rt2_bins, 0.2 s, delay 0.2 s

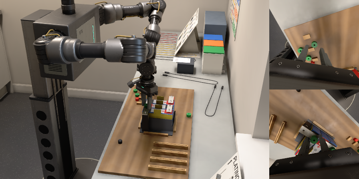R 447 -52 144, 0 0 -100, -81 58 0, 31. L 357 297 77, 0 -1 -100, 91 -40 0, 38. Base. Camera 798 -1446 1009, -25 84 -48, 96 28 -1

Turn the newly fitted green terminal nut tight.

0 128 128 128 128 128 215 182 128 128 128 128 128 128 167 128 128 128
